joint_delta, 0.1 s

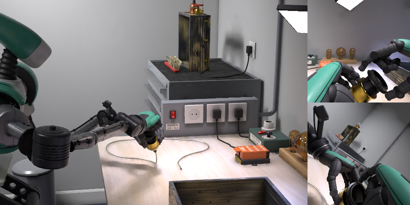R joints 96 61 -89 114 110 -13 -27, 559 -38 925, 32 52 -79, 40 68 61, 44, tips 15 6 124, 15 87 125, 7 44 74, -10 40 66, -21 39 60. L joints 27 12 -19 118 32 -48 37, 573 -9 890, 27 -78 -57, -92 -4 -39, 40, tips 16 -19 124, 21 -73 125, 4 -75 125, -12 -68 122, -28 -70 109. Torso joints 153. Camera 309 -1719 1455, 15 96 -24, 99 -16 0

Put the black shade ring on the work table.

R605501379520333561735499t500500500i500500500m500500500r500500499l500500500 L500500500501500500500485t502480496i500513497m500506499r500500500l500500500
